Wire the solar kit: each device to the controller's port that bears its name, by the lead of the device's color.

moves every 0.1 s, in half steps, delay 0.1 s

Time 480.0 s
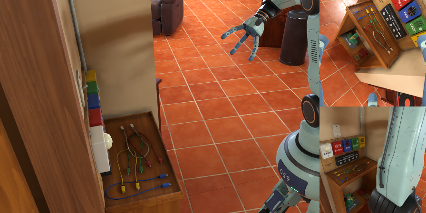C533 R571632554433564463439480576142t500418647i571541647m429541647e620566494

hold
B500499500
B501496499
B502492497
B503488496
B503485495
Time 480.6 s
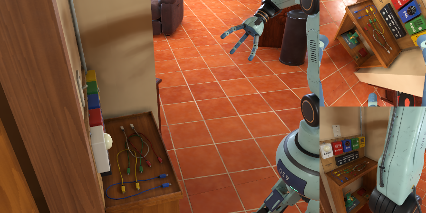C533 R571632555433564463439480576142t500418647i571541647m429541647e619566495

B504481493
B505478492
B506475491
B506472490
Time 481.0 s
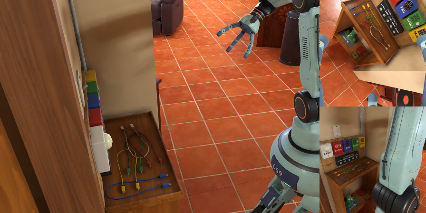C533 R568632563432564465440480578142t500418647i571541647m429541647e614566502

B506469489
B507467488
B507465488
B508463487
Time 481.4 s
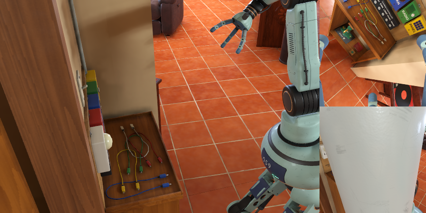C533 R563632576431564467443480580142t500418647i571541647m429541647e608566513

B508462487
B508462487
B508462486
B508461486
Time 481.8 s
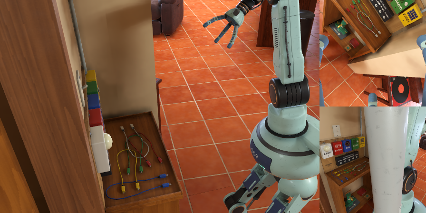C533 R557632592430564470446480582142t500418647i571541647m429541647e600566528

B508462487
B508462487
B508464487
B508465488
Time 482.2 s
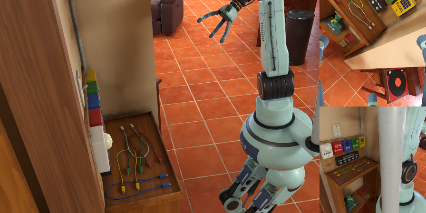C533 R553632609429564473450480584142t500418647i571541647m429541647e592566543

B507467488
B506470489
B506472490
B506475491
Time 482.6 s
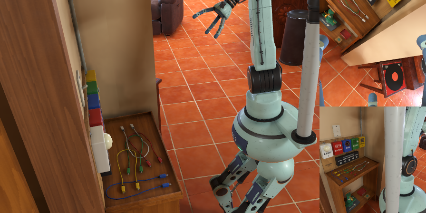C533 R549632623428564475453480586142t500418647i571541647m429541647e587566556

B505478492
B504481494
B503485495
B503489496
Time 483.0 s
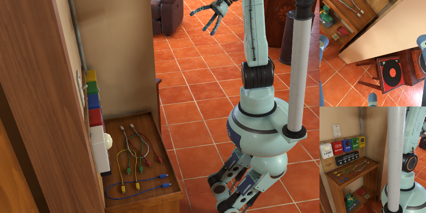C533 R547632633427564477455480587142t500418647i571541647m429541647e583566565

B502493497
B501496499
hold
hold
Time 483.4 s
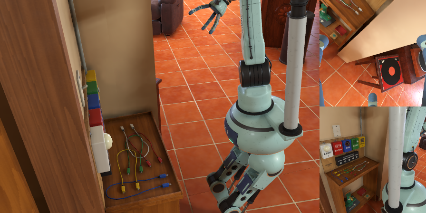C533 R546632637427564477455480587142t500418647i571541647m429541647e581566568

hold
hold
hold
R487500476498496499500t500502500i498499500m502499500
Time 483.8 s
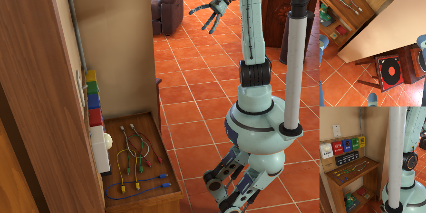C533 R546632637427564477455480587142t500418647i571541647m429541647e581566568

R471502448498492499500t500512500i490494500m510494500
R458502421500486497500i490494500m510494500
R451502407500482493500t500510499i491495499m509495499
R447502402501478491500t500506499i491495499m509495499
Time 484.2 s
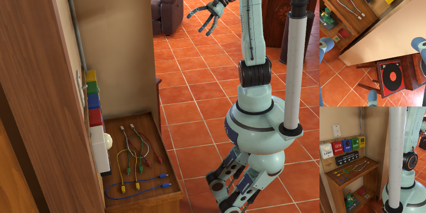C533 R541632627429565473450481585127t500428647i562536647m438536647e579565561

R445502400503474492500t500505500i490495500m510495500
R445502400505470493500t500505500i489494500m511494500
R447502402507468493500t500507500i489494500m511494500
R446502403507464493500t500508500i490494500m510494500
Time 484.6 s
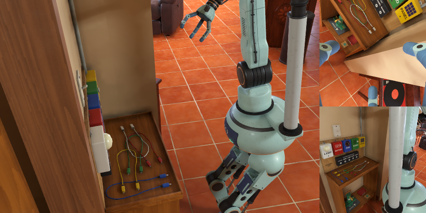C533 R529633605439570463434482573105t500436647i550529647m450529647e578564546

R445500400507460493500t500509500i490494500m510494500
R444502402508458496500t500509500i490494500m510494500
R444502402507456497500t500509500i490494500m510494500
R444502402507452497500t500508500i490494500m510494500
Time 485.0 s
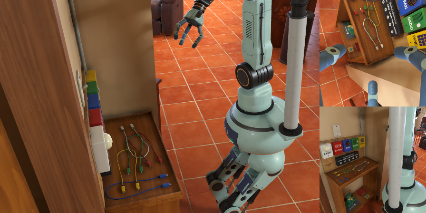C533 R517634583455576452416482551078t500447646i538522647m462522647e581564537

R443502404507452497500t500512500i490494500m510494500
R443502404506452499500t500512500i490494500m510494500
R442502398504452501500t500512500i491495500m509494500
R442502398506454502500t500512500i495497500m505497500
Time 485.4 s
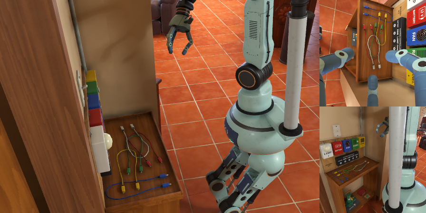C533 R506634562476579444403482517050t500460647i526515647m474515647e583564539

R441502400505454503500t500512500i496498500m504498500
R443502401502456504500t500501500i497498499m503498499
R443502401502458504500t500504498i491495497m509495497
R442502398504462505500t500502499i498499499m502499499
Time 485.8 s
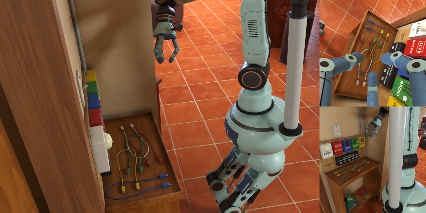C533 R495635540494582443403481483033t500473647i520512647m480511647e576564543

R442504395503464507500t500508498i494496497m506497497
R442504398501466508500t500511497i490494495m510494495
R444504402500470510500t500501502i504502502m496502502
R450504408499474509500t500498501i503502502m497502502
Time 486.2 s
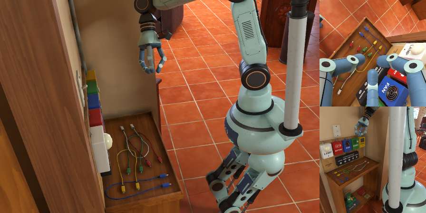C533 R483635518507584446413479456016t500480644i512507643m488507643e563567544

R454502416499478509500t500496503i509505504m491505504
R463502435498484506500t500498501
R473502454497488505500
R486502478
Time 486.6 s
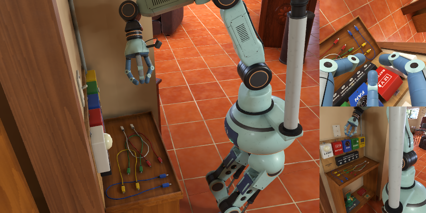C533 R474636500512584447422475442027t500477647i518510646m482510646e552572540

R495500494
hold
R500500500
hold
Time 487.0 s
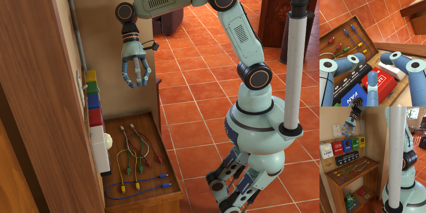C533 R472636497512584447424473441029t500477647i520511647m480511647e550573540

R500506500
R502516501e503516500
R502526501e503530500
R503532500e500542500
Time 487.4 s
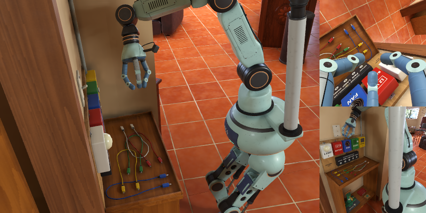C533 R472639497512584447424473441029t500477647i520511647m480511647e550574540

R500534500e500544500
R498546499e500546500
R498550499e500544500
R500544500e500542500
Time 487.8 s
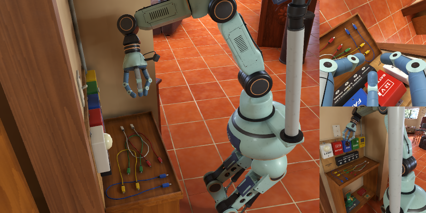C533 R472648497512584447424473441029t500477647i520511647m480511647e550583540

R500542500e500542500
R500542500e500542500
R500538500e500540500
R497538500e498540499
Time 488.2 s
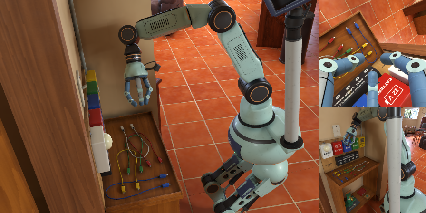C533 R472657497512584446424473441029t500477647i520511647m480511647e550593540

R497542500e498540499
R500542500e498540499
R500544500e500540500
R500542500e498540499
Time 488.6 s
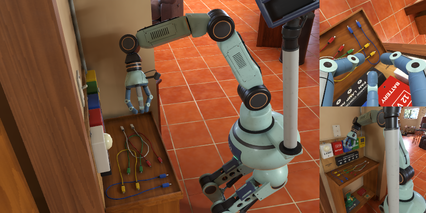C533 R472666497512584446424473441029t500477647i520511647m480511647e550601540

R498544499e498542499
R498540499e498542499
R500540500e498542499
R499544502e498544499
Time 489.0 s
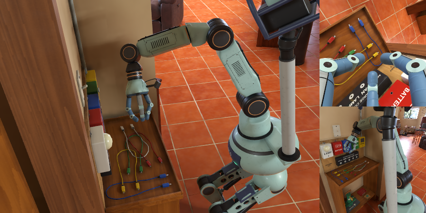C533 R471675497512584446424473441029t500477647i520511647m480511647e550610539

R497544500e498544499
R498540499e500542497
R500542500e501542498
R502542501e501542498
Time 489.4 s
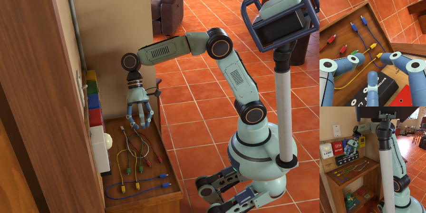C533 R471685497512584446424473441029t500477647i520511647m480511647e549620539

R500542500e501542498
R500540500e501540498
R500538500e501536498
R502536501e501534498
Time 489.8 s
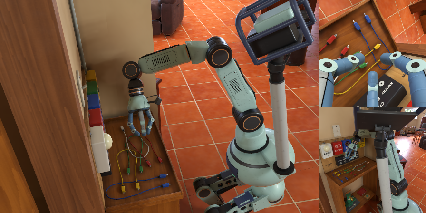C533 R471694497511584446424473441029t500477647i520511647m480511647e550629539

R503530500e503534500
R503520500e504526498
R502512501e503514500
hold
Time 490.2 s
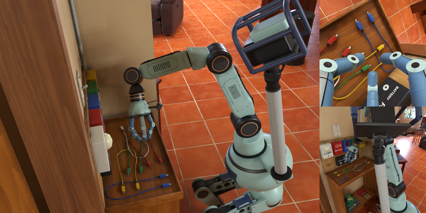C533 R472699497511584446424473441029t500477647i520511647m480511647e550635539

hold
hold
hold
R492504470498496503500t500502499i497498499m503498499
R482510438495492507500t500507497i492495496m508495496
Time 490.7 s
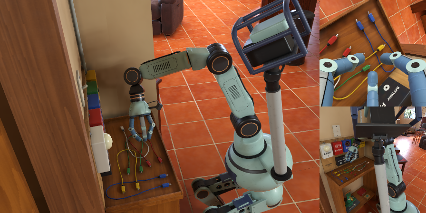C533 R472700497512584446424473441029t500477647i520511647m480511647e550636539

R474526416494492508500t500503499i496498498m504498498
R471546406494494508500t500506498i493496497m507496497
R475570414495500504500t500509497i489494495m511494495
R481590433497506500500t500497501i503502502m497502502
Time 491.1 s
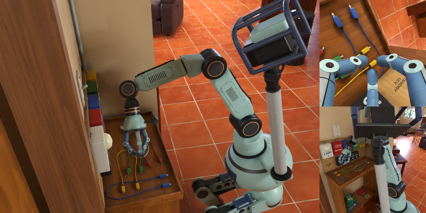C533 R466707479510582444429467438013t500484644i512507644m488507644e544639535

R488598455500508497500t500494503i508505504m492505504
R493594475502508494500t500493503
R495576489502506494500
R498556496502504494500
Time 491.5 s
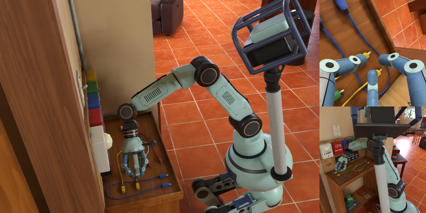C533 R463727470510582444425469442024t500480646i517510646m483510646e536645530

R500528500
R500510500
hold
hold
R500502500
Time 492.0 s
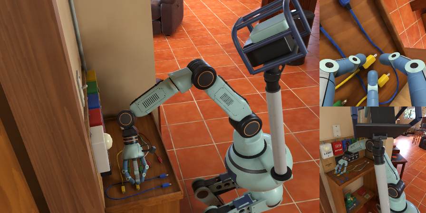C533 R463732470511582444424471442025t500479646i518510646m482510646e533647529

R500508500
R498510499498500499500
R497510500
R497512500
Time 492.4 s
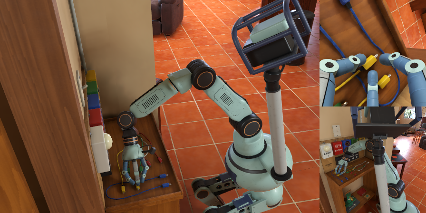C533 R463733470512582444423471442025t500479646i518510646m482510646e532648529

R500514500
R500512500
R500510500
R500512500
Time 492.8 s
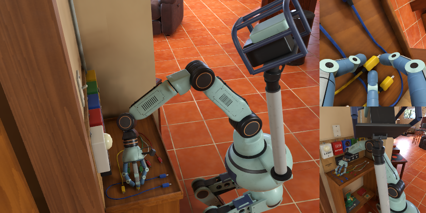C533 R463736470512582444423471442025t500480646i518510646m482510646e531649529

R500500500
R498500499
Rt500498501
hold
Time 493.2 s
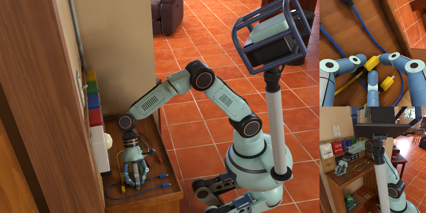C533 R463736470512582444423471442025t500480646i518510646m482511646e531649529

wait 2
R498502499500502500500t500500501i498499500m502499500
R497504498t500504501i496498500m504497500
hold
R500504497502500501500t500505500i496497500m504497500
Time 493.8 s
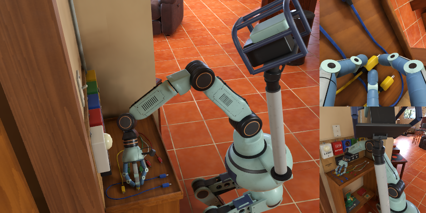C533 R463736470511582444423472443019t500483646i516509647m485509647e531649529

R500504497t500505500i496497500m504498500
Rt500499500i496497500m500500499
R498506499i495498500m499500500
Rt500498500i495498500
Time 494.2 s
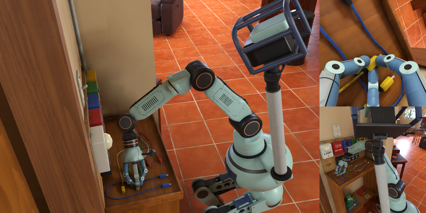C533 R463736469511582444423472443013t500486646i512506647m486509647e531649529

Rt500505498i495498497m506496497
Rt500507498i493497496m508494496
hold
R500504500
hold
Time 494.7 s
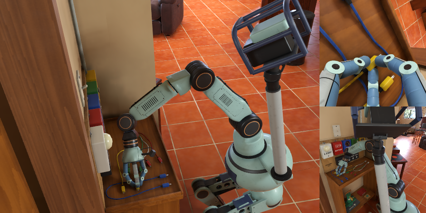C533 R463736469511582444423471443011t500487646i511506646m487508646e531649529

R500502500
R500492500i495497498
R500480500
R500466500t500506497i498498499m508493496
R500462500t500507496m509492495
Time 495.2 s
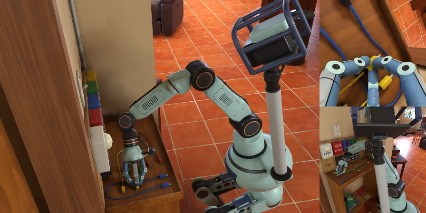C533 R463734469511582444423471443008t500487646i507504645m487509646e532648529

R501474498t500508496i498499499m510492494
Rt500508496i498498499m510491494
hold
hold
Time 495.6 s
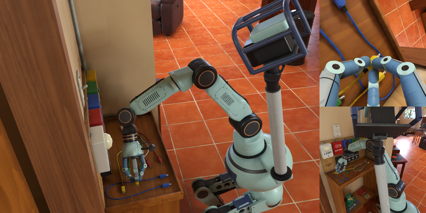C533 R463729469511582444423472443007t500488646i506503644m488509646e533647529

R497478515498510503500t500511494i495497497m513488491
R494458533495522507500t499512493i494497496m514487490
R493452561494542505500i495497497
R489460585490560503500t499512494i496498498m514486490
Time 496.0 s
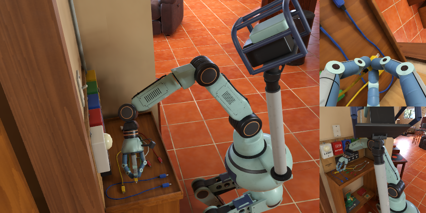C533 R462726471507582443421470447006t500488646i506502644m488508646e537644531

R488470597490572500500m515485489
R487478601487578498500t499514492i494497497m516483487
R487484601485582497500t499516491i492496495m518482485
R486488600483582496500t499517490m519482484
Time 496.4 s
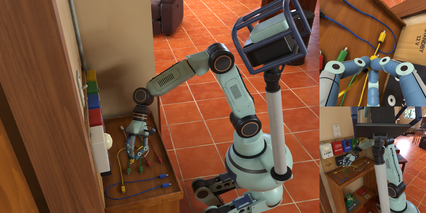C533 R459717492474576441406466498005t500488646i505502643m488508646e554634538

R481492597482580497500t499517490i493496496
R474496596482576497500t499517490i495497497m519481484
R465500595482570497500
R455504588484562498500
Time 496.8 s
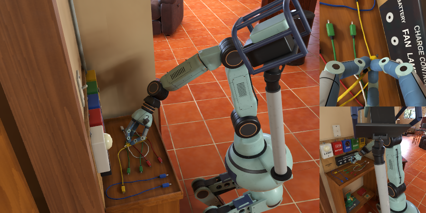C533 R454715515444570456422473556004t500488646i503502643m488508646e565630540

R444514568486550500500t499517490i496497498
R436520545490536500500t499517490i497498499m519481484
R442520520496518499500t499517490
R456516503t499517490i498498499m519480483
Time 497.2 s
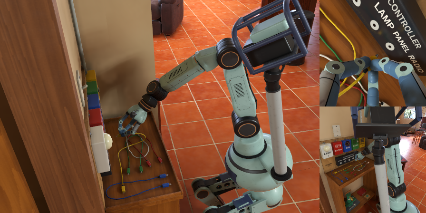C533 R442717531431567472448482584004t500488646i503502643m488508646e560632540

R475510497t498515491i501500501m516482486
Rt499513493i503501501m513485489
Rt499513493m513484489
Rt499514492i501500500m514484488
